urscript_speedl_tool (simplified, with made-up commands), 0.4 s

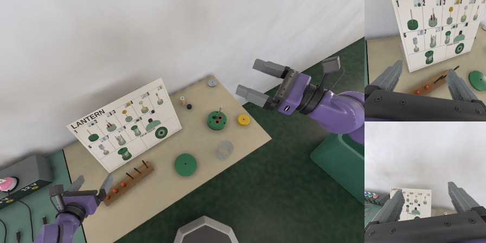R 167 332 305, -82 7 57, 57 -2 82, 94. L -324 600 95, -3 63 78, 100 -2 5, 94. Base. Camera 814, -3 88 47, 100 3 0

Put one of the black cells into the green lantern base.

right: speedl(in_tool([0.000, 0.000, 0.000, 0.00, 0.00, 0.00]), a=5)
right: rq_move(0)
left: speedl(in_tool([-0.030, 0.004, 0.006, 0.01, -0.10, 0.02]), a=5)
left: rq_move(0)
set_base([0.000, 0.000, 0.000])
